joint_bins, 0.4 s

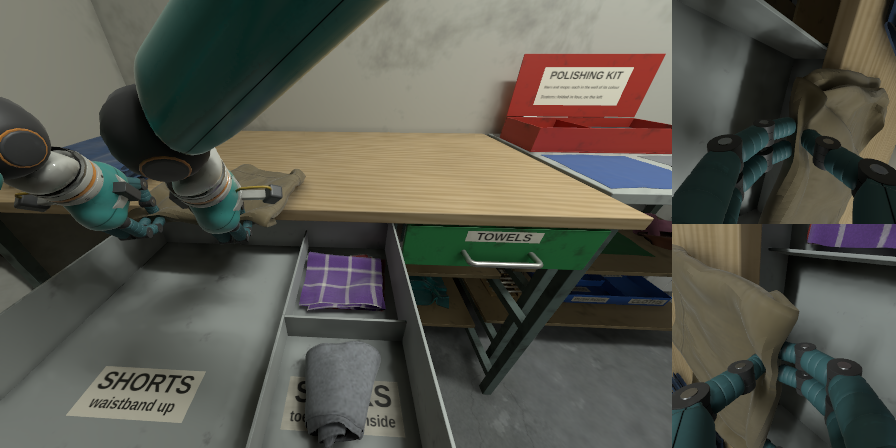R joints 103 0 -111 64 59 -51 -80, 544 166 830, 62 11 -77, -76 -14 -63, 4, tips 0 -22 144, 12 -1 145, -12 -1 145. L joints 24 23 -2 104 9 -80 -155, 554 325 830, 63 13 -76, 75 15 65, 4, tips 0 23 145, 12 2 145, -12 1 145. Torso joints 481. Base. Head 0 33. Camera 197 0 1056, 84 0 -54, 0 -100 0

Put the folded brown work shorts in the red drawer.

130 121 125 116 137 131 123 0 128 128 128 128 128 128 128 128 128 129 131 131 126 132 130 125 0 128 128 128 128 128 128 128 128 128 127 125 119 128 128 128
